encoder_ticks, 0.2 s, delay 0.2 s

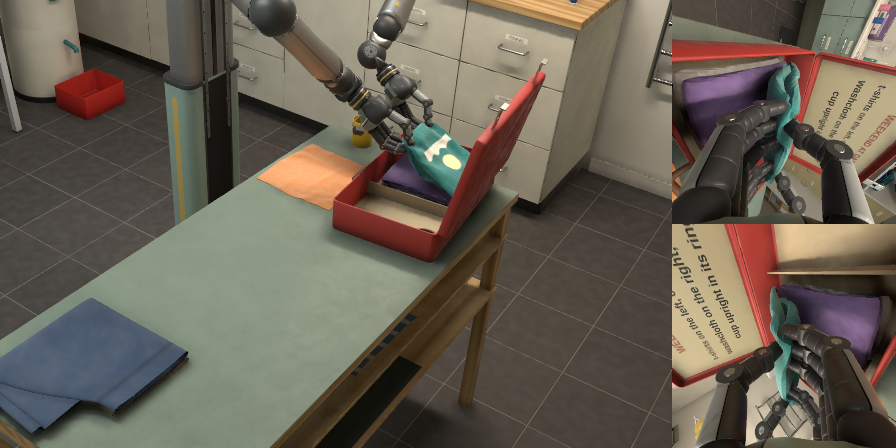R joints 80 18 -133 101 0 -61 -49, 586 -10 146, 78 22 -59, -60 0 -80, 5, tips 0 -10 144, 23 6 145, 0 13 147, -23 8 146. L joints 84 24 -138 107 -4 -68 -36, 578 100 149, 81 -6 -58, 59 13 80, 4, tips 0 8 142, 23 -6 145, 0 -13 146, -23 -7 145. Torso joints 896. Base. Camera 1455 -1654 1190, -45 69 -58, 82 57 5
2956,2257,537,3200,2051,1357,1492,5,0,-10,144,23,6,145,0,13,147,-23,8,146,3002,2316,472,3270,2007,1275,1641,4,0,8,142,23,-6,145,0,-13,146,-23,-7,145,896,0,0,2048

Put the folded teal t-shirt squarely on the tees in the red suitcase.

2932,2244,490,3209,2158,1321,1433,0,0,-3,142,23,6,145,0,5,145,-23,5,145,2991,2270,410,3271,2069,1229,1655,0,0,-3,136,23,-2,143,0,-3,142,-23,-2,143,896,0,0,2048
